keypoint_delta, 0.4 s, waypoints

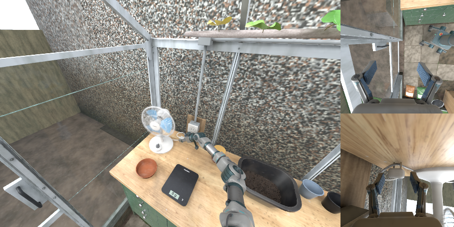R 112 776 782, -47 64 61, -73 11 -68, 64. L -558 334 174, -4 96 29, 81 20 -55, 96. Base. Head -33 33. Camera 821, 0 55 83, 100 0 0

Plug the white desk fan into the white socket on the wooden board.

R498504502501499502500499502 L500500499501500501500500501 B500500500 E501500
